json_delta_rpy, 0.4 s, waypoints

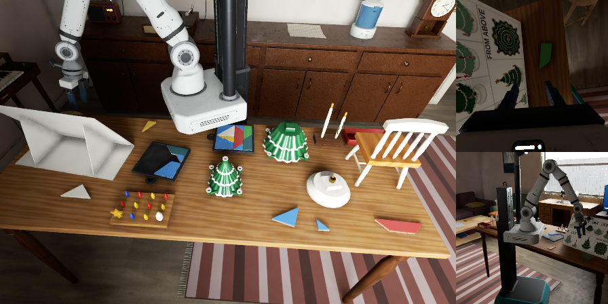R 537 -66 163, 20 -1 -98, -54 -84 -10, 55. Base. Camera 324 980 774, -29 -64 -71, -92 39 2

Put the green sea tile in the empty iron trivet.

{"arm": {"position": {"x": 39.8, "y": -70.5, "z": -111.9}, "rotation": {"roll": 0.1, "pitch": 11.0, "yaw": -7.0}}, "base": {"forward": -0.1, "left": 0.0, "turn_left": 0.0}}
